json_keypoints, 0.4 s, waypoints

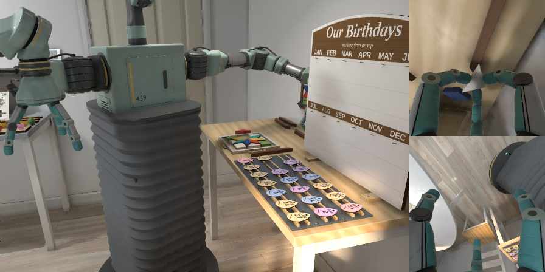R 275 -352 258, 0 0 -100, 0 100 0, 142, tips 0 -82 147, 71 41 147, -71 41 147. L 266 702 51, 2 4 -100, -39 92 3, 24, tips 0 20 132, 18 -10 133, -17 -10 132. Base. Camera 1009 -447 468, -77 56 -31, 59 80 -4
{"right": {"points": [275.8, -352.0, 378.3, 275.5, -433.1, 258.4, 275.4, -271.0, 258.2], "thumb": [0.0, -81.8, 146.7], "index": [70.7, 40.8, 146.7], "middle": [-70.7, 40.8, 146.7]}, "left": {"points": [264.5, 697.4, 171.1, 257.8, 722.7, 51.9, 274.8, 682.0, 50.5], "thumb": [0.0, 20.4, 132.1], "index": [17.9, -9.7, 132.6], "middle": [-16.8, -9.6, 132.5]}, "base": [0.0, 0.0, 0.000]}

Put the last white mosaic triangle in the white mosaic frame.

{"right": {"points": [275.9, -352.1, 378.2, 275.8, -433.1, 258.2, 275.7, -271.0, 258.3]}, "left": {"points": [206.4, 601.7, 175.8, 210.3, 624.8, 56.3, 207.5, 583.5, 55.4], "thumb": [0.0, 19.8, 131.7], "index": [16.6, -8.9, 132.2], "middle": [-15.8, -8.5, 132.2]}, "base": [0.1, -0.1, -0.001]}
